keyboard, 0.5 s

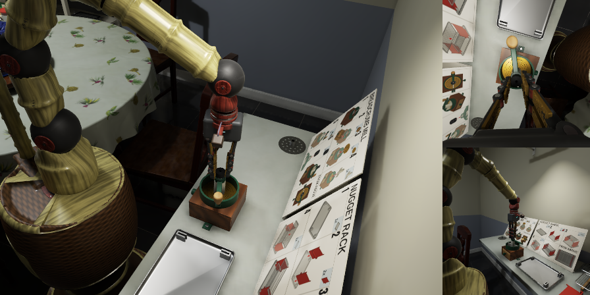R 29 654 656, 0 100 0, -99 0 12, 25. Base. Camera 1682, 3 66 75, 100 -5 0

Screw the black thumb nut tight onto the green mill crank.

> e59 x8
